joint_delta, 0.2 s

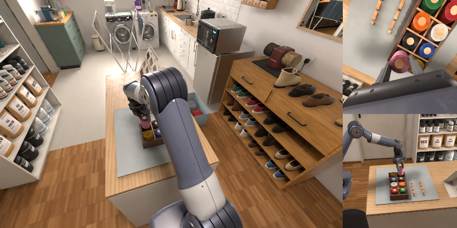R joints -15 48 67 -10 60 64, 613 108 150, 12 -13 -98, -71 -71 0, 50. Torso joints 580. Base. Camera 20 130 749, 68 -21 -70, -29 -96 0

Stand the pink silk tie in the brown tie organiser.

R501518512497470506493 B500500500
